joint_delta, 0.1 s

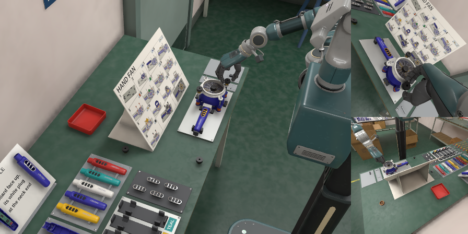R joints 67 100 -98 111 97 -27 -25, 376 -411 860, -3 -2 -100, 90 44 -4, 28, tips 15 26 124, 24 68 126, 7 69 125, -10 41 66, -22 39 60. Torso joints 709. Base. Camera 184 906 1963, 21 -66 -72, -94 -35 5

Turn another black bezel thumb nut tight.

R529475490440692410197499t500500500m500499500r500500500l500500500 B500500500
